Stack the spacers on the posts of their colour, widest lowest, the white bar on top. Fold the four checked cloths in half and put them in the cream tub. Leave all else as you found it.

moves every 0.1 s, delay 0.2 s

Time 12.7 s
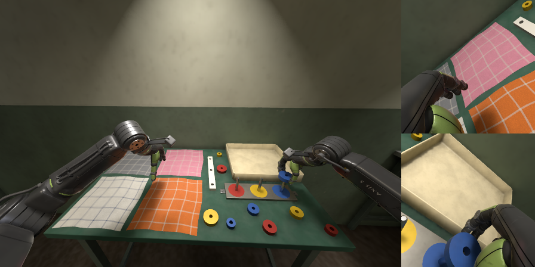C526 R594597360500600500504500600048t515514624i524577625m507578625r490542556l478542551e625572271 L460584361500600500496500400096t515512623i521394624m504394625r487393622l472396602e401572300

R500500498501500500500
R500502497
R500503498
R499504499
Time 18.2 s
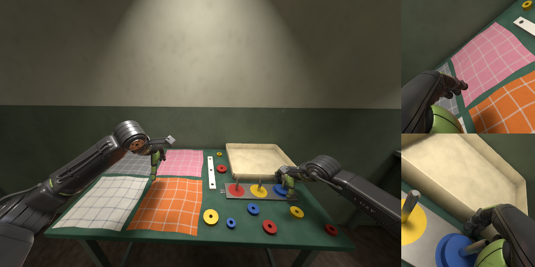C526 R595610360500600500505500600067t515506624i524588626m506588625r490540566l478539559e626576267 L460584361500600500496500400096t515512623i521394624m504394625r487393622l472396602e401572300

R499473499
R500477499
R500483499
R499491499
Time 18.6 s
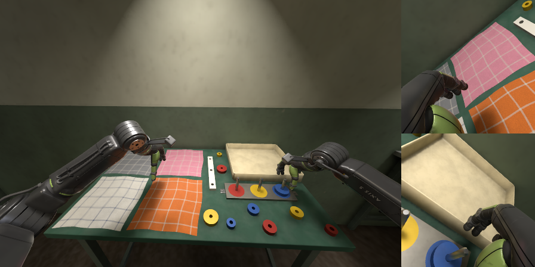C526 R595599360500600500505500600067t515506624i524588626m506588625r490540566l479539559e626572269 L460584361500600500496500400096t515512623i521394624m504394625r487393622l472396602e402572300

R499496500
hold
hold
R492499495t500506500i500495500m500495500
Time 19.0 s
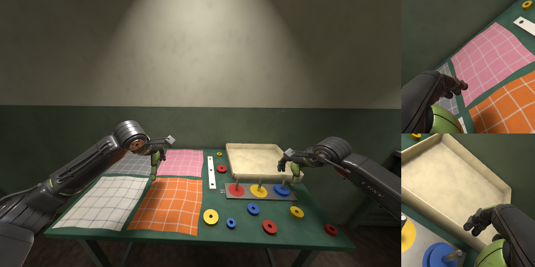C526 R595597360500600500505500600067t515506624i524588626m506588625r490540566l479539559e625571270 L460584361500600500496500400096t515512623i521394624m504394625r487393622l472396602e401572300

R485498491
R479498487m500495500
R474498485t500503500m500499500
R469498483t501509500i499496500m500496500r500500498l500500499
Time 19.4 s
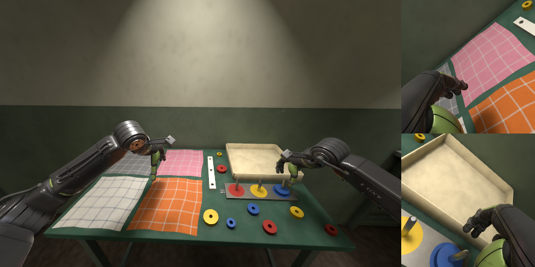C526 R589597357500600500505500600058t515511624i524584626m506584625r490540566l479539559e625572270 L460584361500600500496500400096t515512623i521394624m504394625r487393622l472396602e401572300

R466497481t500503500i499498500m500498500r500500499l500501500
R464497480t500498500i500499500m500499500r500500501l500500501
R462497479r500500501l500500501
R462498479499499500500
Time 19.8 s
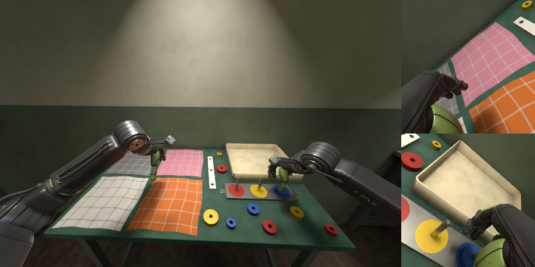C526 R575596349500600500505500600051t515515624i523581626m506581625r490540565l479539559e624573272 L460584361500600500496500400096t515512623i521394624m504394625r487393622l472396602e402572300

R463501479t500499500
R468511482
R475520486
R486527492
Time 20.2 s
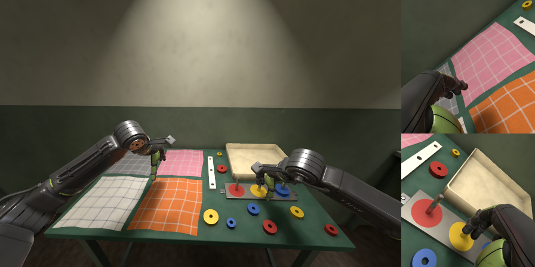C526 R560598341500600500504500600055t515512624i524581626m506582625r490540566l478539560e620575278 L460584361500600500496500400096t515512623i521394624m504394625r487393622l472396602e402572300

R494528496
R498525498
R500519499
R501510499
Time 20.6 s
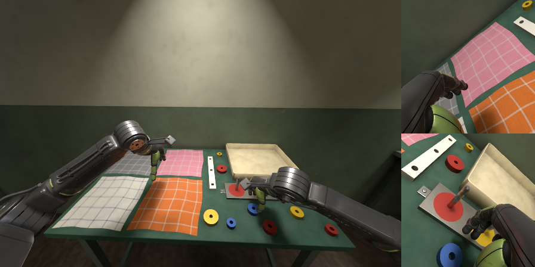C526 R556610339500600499504501600055t515512624i524581626m506582625r490540566l478539560e619580277 L460584361500600500496500400096t515512623i521394624m504394625r487393622l472396602e402572300

hold
hold
R499499499
R500501500
R500504500501500501500
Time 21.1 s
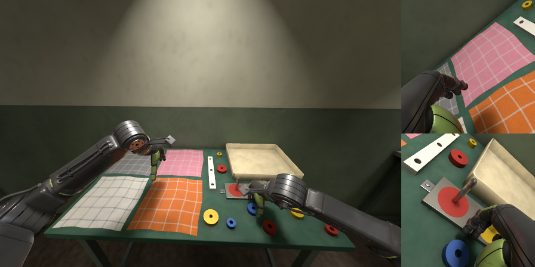C526 R556613339500600499504501600055t515512624i524581626m506582625r490540566l478539560e619581276 L460584361500600500496500400096t515512623i521394624m504394625r487393622l472396602e402572300

R500505500
R500505500
R500505500
R500505499
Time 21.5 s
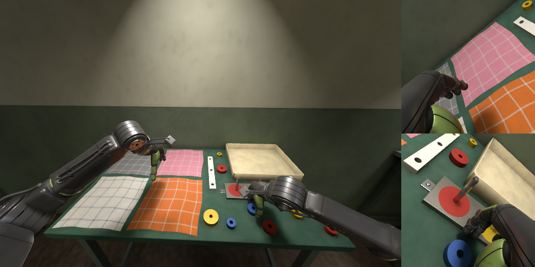C526 R556615340499600500504500600055t515512624i524581626m506582625r490540566l478539560e619582275 L460584361500600500496500400096t515512623i521394624m504394625r487393622l472396602e402572300

R500504499
R500504499
R500505499
R500505499
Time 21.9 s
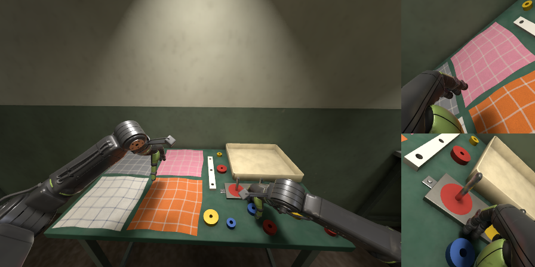C526 R556617340500600500504500600055t515512624i524581626m506582625r490540566l478539560e619583275 L460584361500600500496500400096t515512623i521394624m504394625r487393622l472396602e402572300

R500505499
R500504499
R500499499
hold
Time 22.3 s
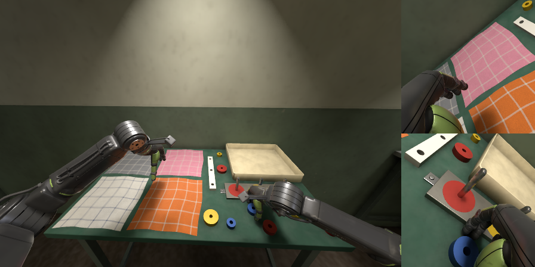C526 R556620340500600501504499600054t515512624i524581626m506581625r490540566l478539560e619584274 L460584361500600500496500400096t515512623i521394624m504394625r487393622l472396602e402572300

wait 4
Rt500502500i500499500m501500500
Rt500505500i500495500m500495500
Rt500505500
Rt500505500i500495500m500495500
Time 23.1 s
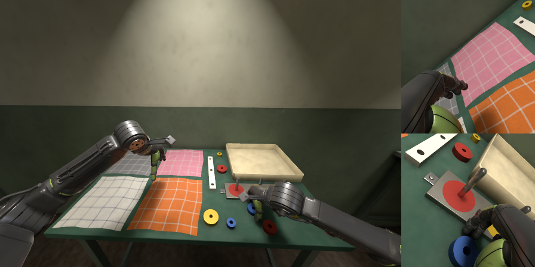C526 R556619340500600500504500600053t515513624i524581626m506581625r490540566l478539560e619584274 L460584361500600500496500400096t515512623i521394624m504394625r487393622l472396602e402572300

Rt500504500i500495500m500495500
Rt500504500i500494500m500495500
Rt500504500i500494500m500495500
Rt500499500i500494500m500501500
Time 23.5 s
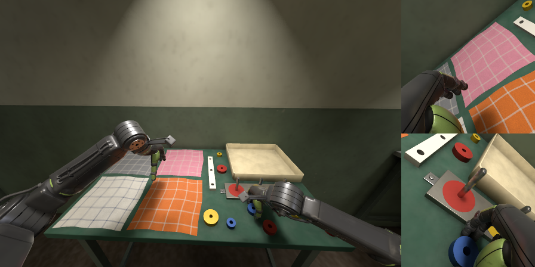C526 R556619340500600500504500600041t515518624i524574626m506574625r490540566l478539560e619584274 L460584361500600500496500400096t515512623i521394624m504394625r487393622l472396602e402572300

Rt500505499i499498499m500498499
Rt501513497i499495498m500495498r500500497l501500498
Rt501519496i499493498m500492498
Rt501514498i499494499m500494499r500500497l501500497
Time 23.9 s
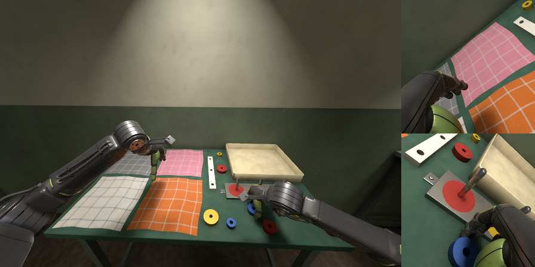C526 R556619340500600500504500600038t515518624i524571626m506573625r490540566l478539560e619584274 L460584361500600500496500400096t515512623i521394624m504394625r487393622l472396602e402572300

Ri499493499m500493498r500500497l501500497
Rt501513498i499492499r500500497
Rt501514497m500492498r500500497l500500498
Rt501515497r500500497l500500498
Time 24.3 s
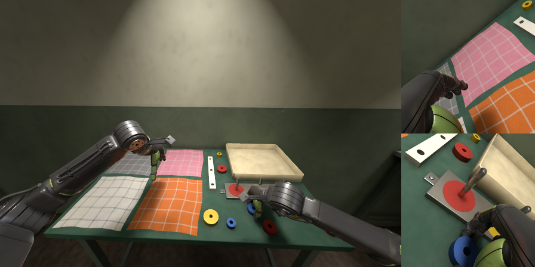C526 R556619340500600500504500600037t515520624i524572625m506573625r490540562l479539556e619584274 L460584361500600500496500400096t515512623i521394624m504394625r487393622l472396602e402572300

R500494499t501516497i499492498l500500498
R500488499r500501497l500501498
R501482500l500501498
R502479501t501517496i499492498
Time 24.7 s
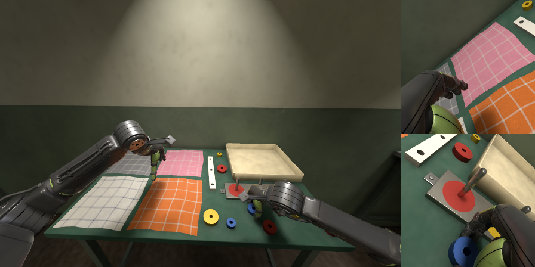C526 R556618340499600500504500600036t515520624i524571625m507572625r490540559l479539554e619583274 L460584361500600500496500400096t515512623i521394624m504394625r487393622l472396602e402572300

R507476503m499492497r500501499l500501499
R512475506t501518496l500501499
R517476509i499491498m499491497r499501499
R522478511r499501499l500501499
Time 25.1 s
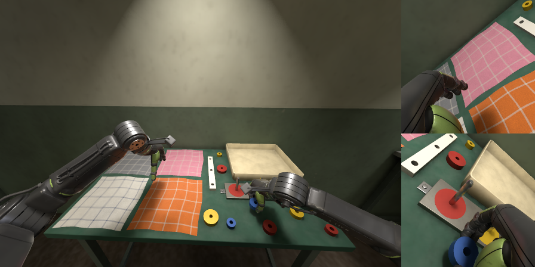C526 R558609341499600500504500600036t515520624i524571625m506572625r490541557l478541552e620578275 L460584361500600500496500400096t515512623i521394624m504394625r487393622l472396602e402572300

R525479512500500499500t502519496i499490498
R526478513r500501499
R527479514
R528482514
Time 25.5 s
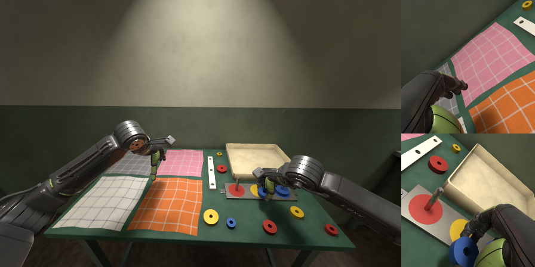C526 R568600346500600500504500600036t515520624i524571625m506572625r490542556l478542551e623573274 L460584361500600500496500400096t515512623i521394624m504394625r487393622l472396602e402572300

R528485515
R528489515
R529493514
R527496514
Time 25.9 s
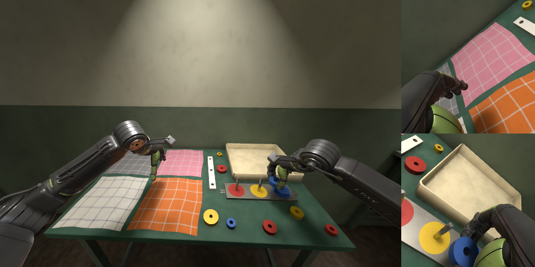C526 R580593353500600500504500600036t515520624i524571625m506572625r490543555l478542551e625570272 L460584361500600500496500400096t515512623i521394624m504394625r487393622l472396602e402572300

R524500512
R520503510
R514507507
R506511503t501519496
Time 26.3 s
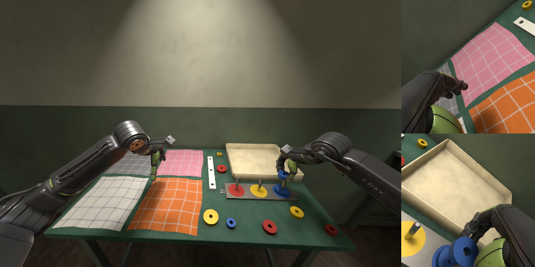C526 R593593359500600500504500600036t515520624i524571625m506572625r490543555l478542551e625569271 L460584361500600500496500400096t515512623i521394624m504394625r487393622l472396602e401572300

R501509500
R500503499
hold
hold
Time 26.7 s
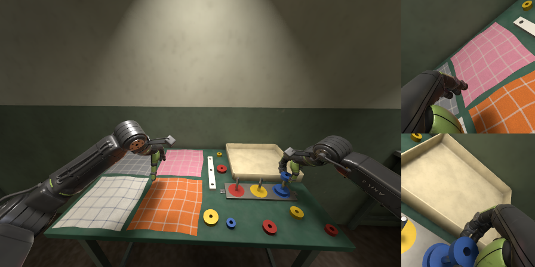C526 R594597360500600500504500600036t515520624i524571625m506572625r490543555l478542551e626570270 L460584361500600500496500400096t515512623i521394624m504394625r487393622l472396602e401572300

R499499499
R499500499
R499502499
R499503499
R500504499
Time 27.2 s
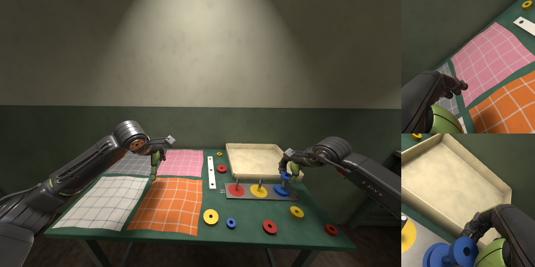C526 R594597360500600500504500600036t515520624i524571625m506572625r490543555l478542551e626571270 L460584361500600500496500400096t515512623i521394624m504394625r487393622l472396602e401572300

R500504499
R499504499
R499504499
R499504499
